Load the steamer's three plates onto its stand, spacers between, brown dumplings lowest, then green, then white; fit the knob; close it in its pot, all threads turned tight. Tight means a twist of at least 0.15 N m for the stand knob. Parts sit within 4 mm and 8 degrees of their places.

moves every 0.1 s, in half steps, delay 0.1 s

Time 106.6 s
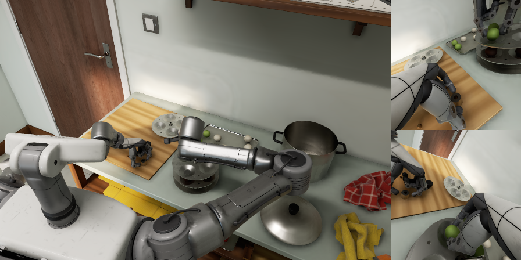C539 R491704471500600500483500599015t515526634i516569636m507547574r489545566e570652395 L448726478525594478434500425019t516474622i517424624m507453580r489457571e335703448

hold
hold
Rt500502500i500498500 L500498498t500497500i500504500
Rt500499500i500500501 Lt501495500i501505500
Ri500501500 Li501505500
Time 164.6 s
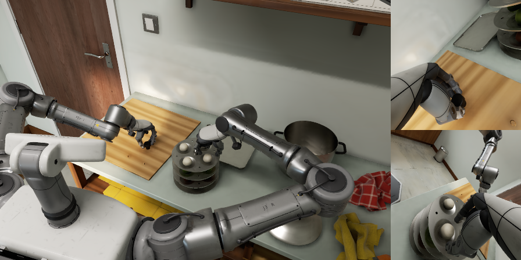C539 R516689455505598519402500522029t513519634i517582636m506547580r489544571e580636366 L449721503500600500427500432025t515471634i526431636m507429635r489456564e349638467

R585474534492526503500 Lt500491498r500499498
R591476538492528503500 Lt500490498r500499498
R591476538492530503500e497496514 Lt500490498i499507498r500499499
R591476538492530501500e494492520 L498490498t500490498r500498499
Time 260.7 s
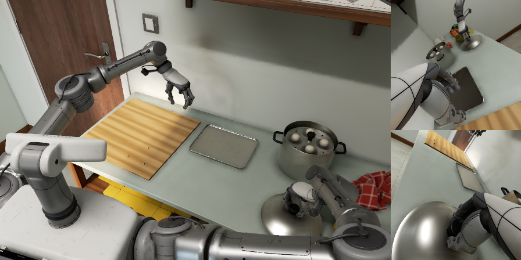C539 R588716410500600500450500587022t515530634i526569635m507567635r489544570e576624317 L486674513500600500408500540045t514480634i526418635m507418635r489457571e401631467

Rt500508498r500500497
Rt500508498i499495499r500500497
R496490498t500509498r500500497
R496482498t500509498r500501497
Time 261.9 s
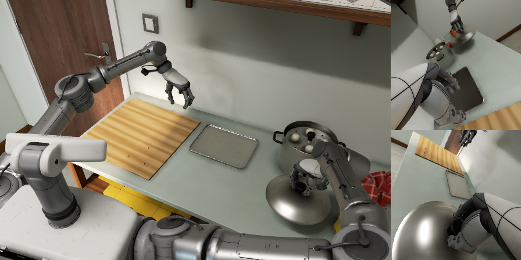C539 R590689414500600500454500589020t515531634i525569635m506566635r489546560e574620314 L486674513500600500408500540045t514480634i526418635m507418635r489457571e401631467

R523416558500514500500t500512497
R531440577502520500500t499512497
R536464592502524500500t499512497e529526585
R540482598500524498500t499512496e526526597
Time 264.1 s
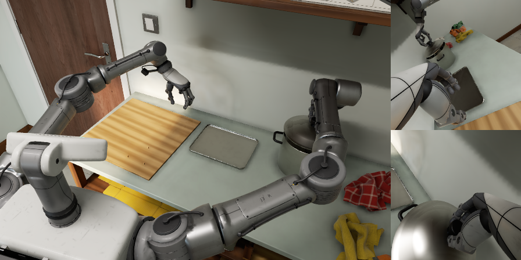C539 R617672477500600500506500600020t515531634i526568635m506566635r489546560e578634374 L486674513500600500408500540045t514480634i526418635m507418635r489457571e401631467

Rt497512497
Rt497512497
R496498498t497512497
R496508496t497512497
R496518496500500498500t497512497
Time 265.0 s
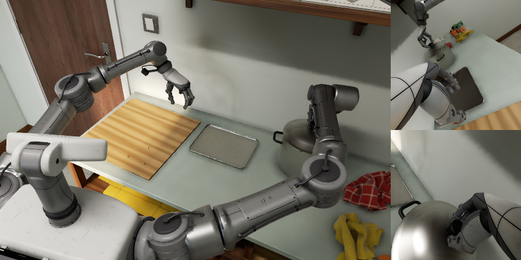C539 R617678477501600500506500600020t515531634i526568635m506566635r489546560e578636372 L486674513500600500408500540045t514480634i526418635m507418635r489457571e401631467

R496504498t496512497
Rt496512497
Rt496512497
Rt496512497
R496496498t496512497
Rt496512497
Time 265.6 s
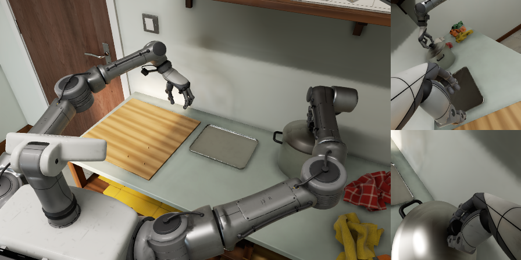C539 R617678477502600500506500600020t515531634i526568635m506566635r489546560e579636372 L486674513500600500408500540045t514480634i526418635m507418635r489457571e401631467

Rt496512497
Rt496512497
Rt496512497
Rt496512497
Rt496512497
Rt496512497
Rt496512497i499495499
R496498498t498506499i499498500m500497499
Rt500499500i500500499m500500501
R498500498i500501500m500501500
Rt500499500
Rt500499500i500501500m500502500
Rt500498500i500502500m500503500
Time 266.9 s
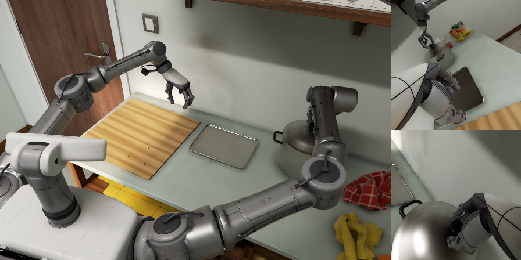C539 R617678477501600500506500600023t515529634i526570635m506567635r489546560e579636372 L486674513500600500408500540045t514480634i526418635m507418635r489457571e401631467

Rt499494500i500506500m500507500r500499501
Rt498489500i500511500m500516500r500498505
Rt497484500i499516500m500520499r500499507
Rt497482500i499519500m501521499r500500507
Rt497484500i499517500m501515499r500499506
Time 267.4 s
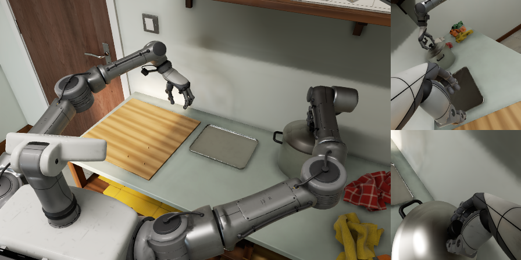C539 R617678477501600500506500600051t513516634i526582635m506585635r489545566e579636372 L486674513500600500408500540045t514480634i526418635m507418635r489457571e401631467

Rt499495500i499512500m500502501
Rt501504500m500495501r500499503
Rt501508500i500499500m500493501
Ri501493500m500494500
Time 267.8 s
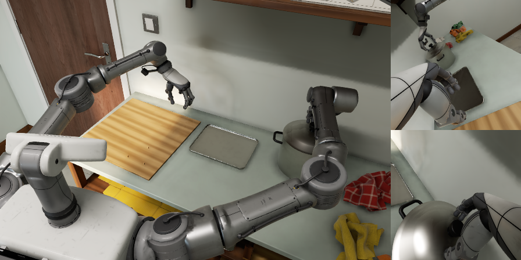C539 R617678477501600500506500600070t512508634i525597635m507593635r489544570e579636372 L486674513500600500408500540045t514480634i526418635m507418635r489457571e401631467

Ri501492500m500496500
Rt500505500i500497501
Rt501511500i500496501m500495500r500500497
Rt501516498i500494500m500493499
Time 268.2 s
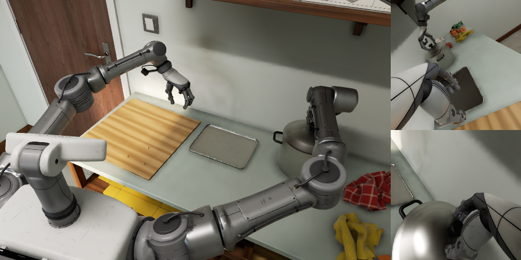C539 R617678477501600500506500600057t513515634i525590635m507587635r489544571e579636372 L486674513500600500408500540045t514480634i526418635m507418635r489457571e401631467

Rt500511499m500495499r500500497
Rt499502500i500494500m500500499r500500497
R496500498t498487501i500501500m500507501r500500503
hold
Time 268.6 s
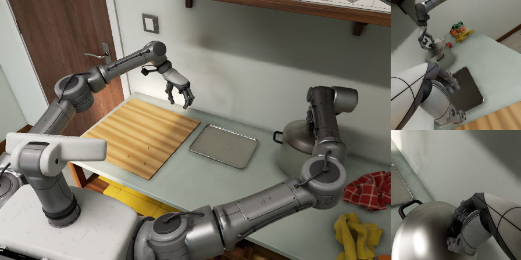C539 R617678477501600500506500600042t515526633i526586635m507582634r489544567e579636372 L486674513500600500408500540045t514480634i526418635m507418635r489457571e401631467

Ri500502500m500504501
Rt499494500i500502500
hold
R496492498t500499500i500502500
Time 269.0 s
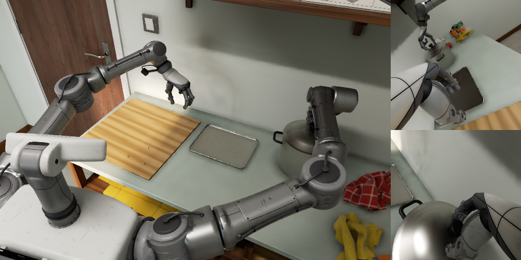C539 R617678477501600500506500600057t512513634i525587635m507587635r489544571e579636372 L486674513500600500408500540045t514480634i526418635m507418635r489457571e401631467

R496478498t500501500
R497454494
R495432486
R495426465i500499500
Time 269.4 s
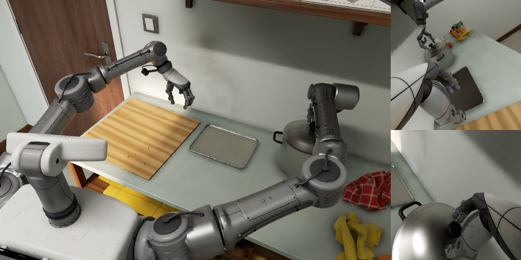C539 R617672476501600500506500600058t513513634i525588635m507588635r489544571e578633372 L486674513500600500408500540045t514480634i526418635m507418635r489457571e401631467

R497434442
R498450436
R498466450500500500500
R498480472
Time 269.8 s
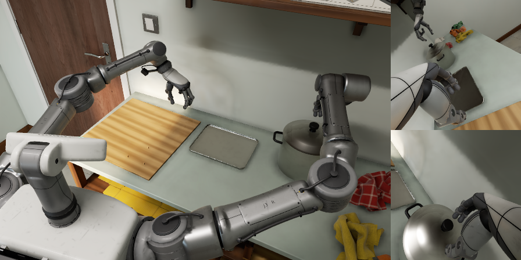C539 R617660465502600500506500600058t513514634i525588635m507588635r489544571e580629361 L486673513500600500408500540045t514480634i526418635m507418635r489457571e401631467

hold
R496496498
hold
hold
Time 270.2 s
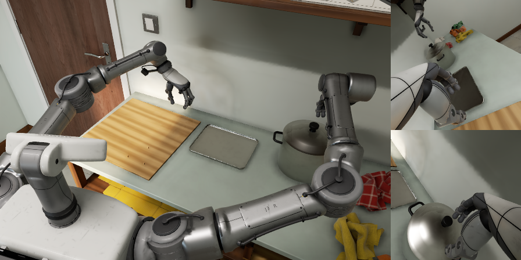C539 R617659463502600500506500600058t513514634i525588635m507588635r489544571e580629360 L486674513500600500408500540045t514480634i526418635m507418635r489457571e401631467

hold
hold
hold
hold
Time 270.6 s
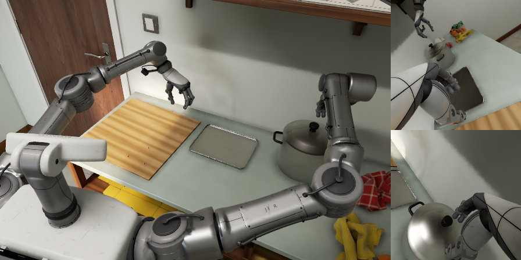C539 R617659463502600500506500600058t513514634i525588635m507588635r489544571e580629360 L486674513500600500408500540045t514480634i526418635m507418635r489457571e401631467

hold
hold
hold
hold
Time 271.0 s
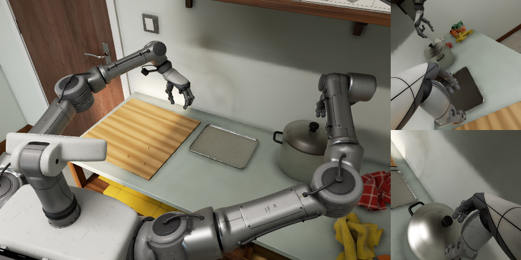C539 R617659463502600500506500600058t513514634i525588635m507588635r489544571e580629360 L486674513500600500408500540045t514480634i526418635m507418635r489457571e401631467

hold
hold
hold
hold
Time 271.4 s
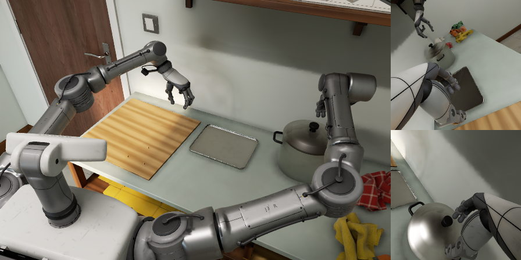C539 R617659463502600500506500600058t513514634i525588635m507588635r489544571e580629360 L486674513500600500408500540045t514480634i526418635m507418635r489457571e401631467

done
